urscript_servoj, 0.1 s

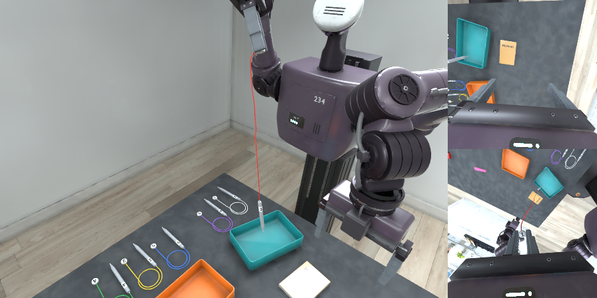R joints 158 -1 -121 51 -66 86 41, 462 71 551, 8 51 -86, -81 -47 -36, 14. L joints 153 41 -147 93 -83 42 121, 483 343 251, 0 0 -100, 0 100 0, 110. Torso joints 678. Camera 849 425 658, -55 -64 -54, -76 65 1
servoj([2.7532, -0.0153, -2.1189, 0.8847, -1.1452, 1.4959, 0.7134]) # right
rq_move(221) # right
servoj([2.6720, 0.7128, -2.5586, 1.6183, -1.4494, 0.7350, 2.1175]) # left
rq_move(0) # left
set_torso([0.678])

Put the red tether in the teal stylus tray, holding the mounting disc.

servoj([2.7320, -0.0005, -2.0561, 0.9364, -1.1734, 1.4292, 0.6964]) # right
rq_move(254) # right
servoj([2.6733, 0.7138, -2.5585, 1.6200, -1.4498, 0.7344, 2.1182]) # left
